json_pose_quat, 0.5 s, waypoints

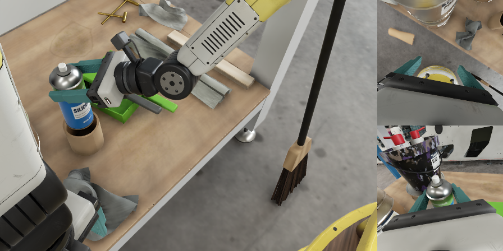R 813 -227 240, 90 22 -38, 24 -97 0, 66. L 560 74 316, 0 0 -100, 0 -100 0, 110. Camera 410 107 825, 18 -51 -84, -90 -43 7
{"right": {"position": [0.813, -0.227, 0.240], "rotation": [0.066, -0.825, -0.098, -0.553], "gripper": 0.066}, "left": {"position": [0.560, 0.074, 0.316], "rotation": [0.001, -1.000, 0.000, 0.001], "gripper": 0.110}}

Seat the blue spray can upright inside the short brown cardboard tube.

{"right": {"position": [0.813, -0.226, 0.185], "gripper": 0.056}, "left": {"rotation": [0.000, -1.000, 0.000, 0.001]}}
